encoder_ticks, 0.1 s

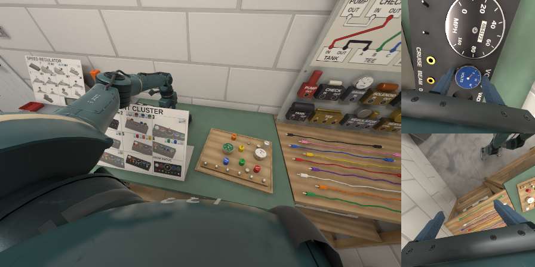R joints 17 120 0 99 122 -102 8, 313 -475 446, 0 0 -100, 0 100 0, 110. L joints 78 45 -105 35 105 -70 -92, 548 513 64, -1 0 -100, 99 17 -1, 60. Torso joints 497. Base. Head 31 47. Camera 98 41 575, 58 35 -73, 52 -86 0
2243,3417,2047,3171,3439,882,2135,110,2938,2562,855,2443,3238,1246,997,60,497,0,0,2048,2401,2583

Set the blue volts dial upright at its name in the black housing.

2243,3417,2047,3171,3439,882,2135,110,2937,2563,855,2444,3238,1246,997,70,497,0,0,2048,2400,2583
